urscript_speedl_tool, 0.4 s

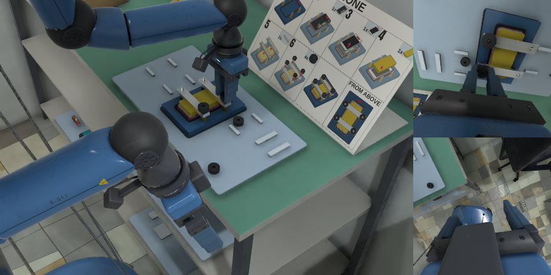R -4 698 500, 35 93 12, 37 -2 -93, 94. L 53 822 949, 0 100 -1, -58 1 81, 24. Base. Camera 1723, 1 72 70, 100 -1 0

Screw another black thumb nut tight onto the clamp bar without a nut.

speedl(in_tool([0.000, 0.000, 0.000, 0.00, 0.00, 0.00]), a=5) # right
rq_move(0) # right
speedl(in_tool([-0.002, 0.002, 0.000, 0.00, 0.01, 2.23]), a=5) # left
rq_move(204) # left
set_base([0.000, 0.000, 0.000])
